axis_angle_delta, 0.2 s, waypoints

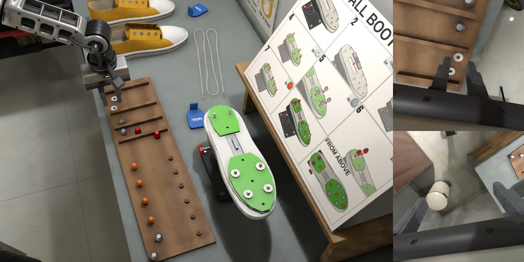R 321 -98 355, 0 0 -100, 0 100 0, 110. L 188 547 51, 0 0 -100, -92 -40 0, 27. Base. Camera 474 -176 873, -5 61 -79, 100 9 0

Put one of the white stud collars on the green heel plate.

right position: 0.0 0.0 0.0
left position: 0.0 0.0 -1.6; rotation: 0.02 0.01 1.00 1.3
base: 0.0 0.0 0.0
